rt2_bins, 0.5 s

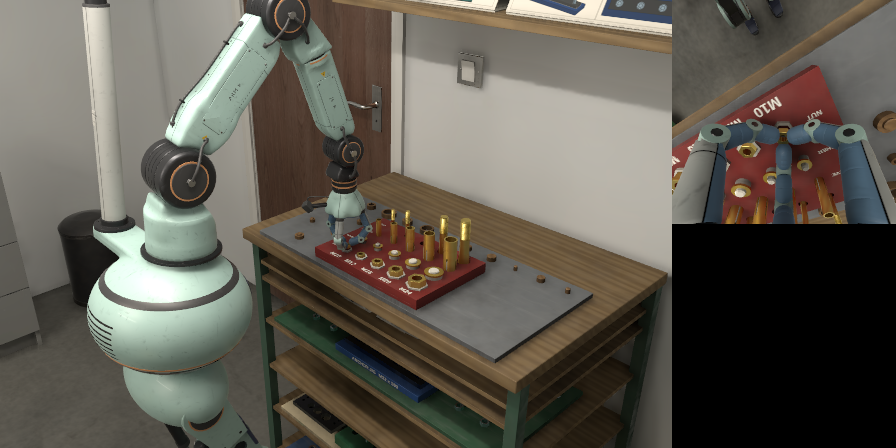R 380 -52 872, 1 0 -100, 87 50 1, 11, tips 0 -14 132, 11 6 132, -12 7 132. Base. Camera -628 -1214 1681, 58 69 -44, 76 -65 -3

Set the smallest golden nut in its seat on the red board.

0 128 128 124 128 128 128 255 128 128 128 128 128 128 128 128 128 128 128 128
